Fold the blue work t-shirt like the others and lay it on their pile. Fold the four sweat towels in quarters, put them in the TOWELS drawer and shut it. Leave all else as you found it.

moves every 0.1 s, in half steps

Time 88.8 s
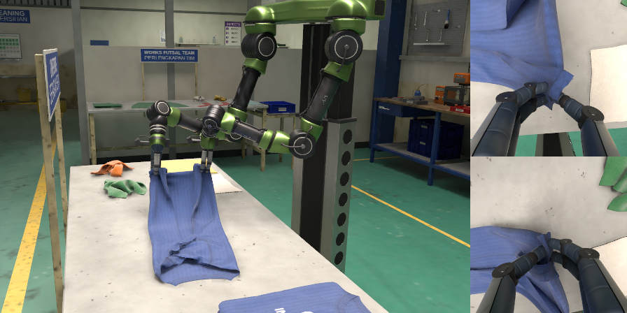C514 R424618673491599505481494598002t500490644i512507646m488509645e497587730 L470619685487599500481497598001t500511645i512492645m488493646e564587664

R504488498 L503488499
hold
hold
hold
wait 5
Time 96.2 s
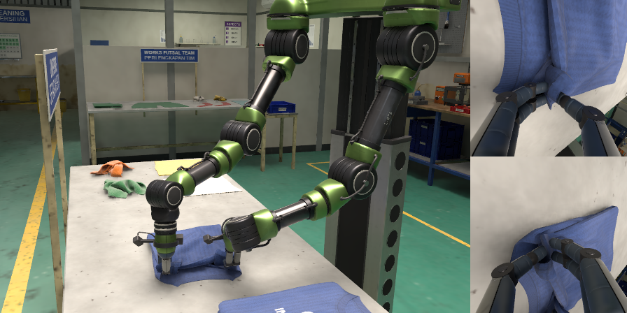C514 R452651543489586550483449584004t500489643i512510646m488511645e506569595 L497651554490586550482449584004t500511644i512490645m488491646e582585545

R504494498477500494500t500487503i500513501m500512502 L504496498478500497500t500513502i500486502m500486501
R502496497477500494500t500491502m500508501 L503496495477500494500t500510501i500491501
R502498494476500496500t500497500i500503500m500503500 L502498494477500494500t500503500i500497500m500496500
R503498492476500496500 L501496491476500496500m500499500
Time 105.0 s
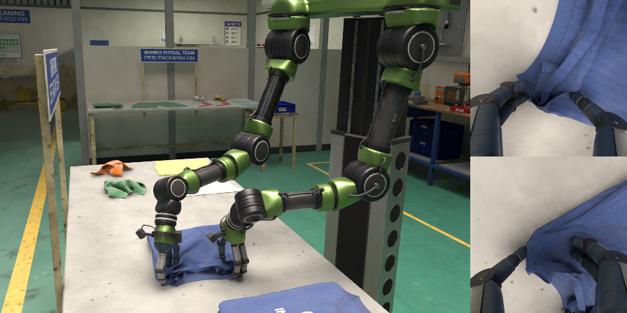C514 R454656540502599513516487598063t500460645i512540646m488540647e514581612 L498656550494599509447489584063t500541645i512460646m488461647e593590553

R503506507i500495500m500495500 L498506506t500495500m500505500
R503504509503500499500t500505500i500495500m500495500 L499506509503500502500t500495500i500505500m500505500
R502504511t500505500i500495500m500495500 L499506509t500495500i500505500m500505500
R502504511504500498500i500495501m500495500 L499506509506500502500t500495500i500505500m500505500
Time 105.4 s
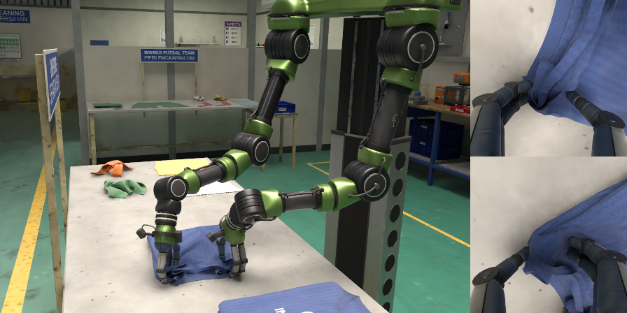C514 R454656541502599514516485598053t500466645i512537646m488535647e514582612 L497656551493599510447488584053t500536645i512466646m488467647e593590554

R503504509504500498500t500505501i500495501m500495500 L499506509t500495500i500504501m500505500
R503504509506500499500i500495501m500495500 L499506509506500502500t500495500i500504501m500505500
R503506509t500505500i500495500m500495500 L499506509t500495500i500504501m500505500
R504506512506500499500t500505500i500495500m500495500 L499506509505500503500t500495500i500504501m500506500
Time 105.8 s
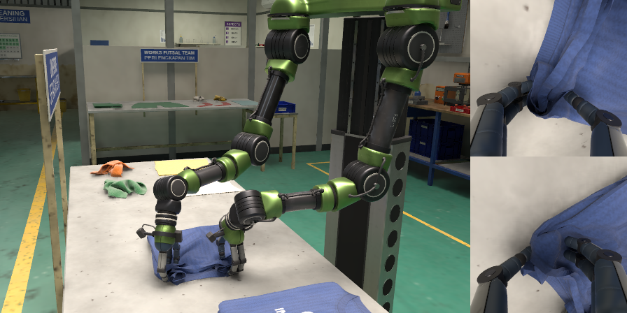C514 R454656542503599517516483597044t500470646i512532647m488530647e514581612 L497656552492599512448485584043t500531645i512471646m488472647e593590554

R504506512506500499500t500505500i500495500m500495500 L497506508505500503500t500495500i500504501m500505500
R502506511508500498500t500505500i500495500m500495500 L497506508508500503500t500495500i500504501m500505500
R503506509508500498500t500505500i500495500m500494500 L499506509508500503500t500495500i500504501m500506500
R503506509508500498500t500505500i500495500m500495500 L499506509508500503500t500495500i500504501m500506500
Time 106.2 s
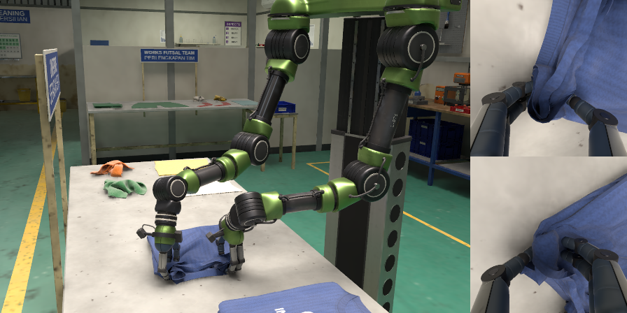C514 R455656544503598521516479596034t500476645i512527646m488525647e513581611 L496656554489598516448481583033t500527646i512477646m488478647e593590553

R504506512508500498500t500505500m500494500 L499506509508502503500t500495500i500504501m500506500
R504506512511500498500t500505500i500495500m500494500 L499506509509502504500t500495500i500504501m500506500
R504506512514500497500t500505500m500494500 L499506509511500505500t500494500i500504501m500506500
R503506509515500496500t500505500i500496500m500494499 L497506508508500506500t500494500i500504501m500506500
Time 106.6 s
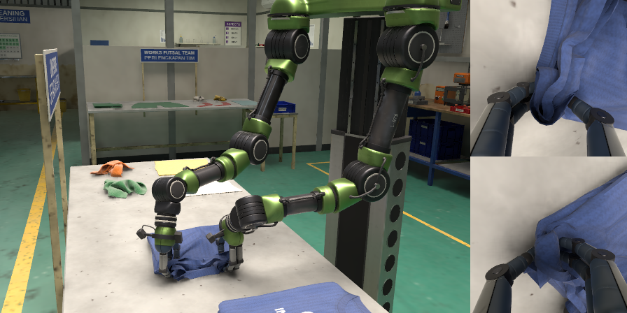C514 R455656545504596527515472595024t500481645i512524646m488519647e512580609 L495656555487597521449475582023t500523646i512482646m488484647e593590553

R503506509515500496500t500505500i500496500m500494499 L498506506507500505500t500494500i500504501m500506500
R503506509513500499500t500504500i500495500m500494499 L500504507t500493499i500504500m500506499
R503504509510500500500t500504500 Lt500498499i500505500m500507499
R503504507t500504500i500495500m500495500 L501504506i500505500m500507499
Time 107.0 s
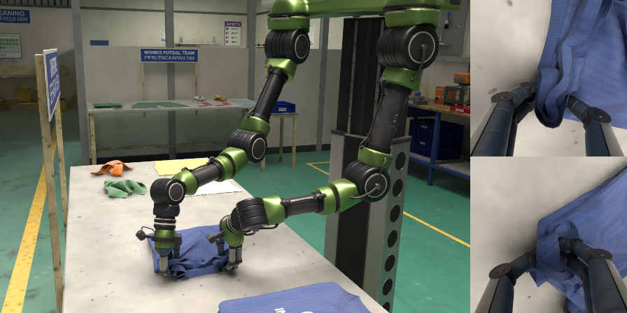C514 R455656546505594534515466593017t500485645i512522647m488516647e511578607 L495656555485596523449473582017t500521646i512486646m488488647e593590553

Rt500505500i500495500m500495500
Rt500501500i500494500m500494500 Li500505500m500507499
Ri500494499m500493499 Lt500498499i500505500m500507499
Rt500499500i500493499m500492499 Li500505500m500507499
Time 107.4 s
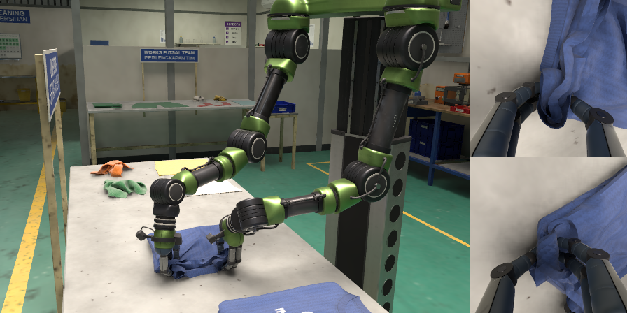C514 R455656546505594534515465593014t500485646i512519647m488513648e511578606 L495656555485596523449473582016t500524646i512489647m488493648e593590553

Ri500493499m500492499 Lt500498499i500506500m500507499
Ri500493499m500497499 Lt500498499i500506500m500507499
Ri500493499 Li500506499
Rt500508497i500493497m500491496 Lt500498499i500507499
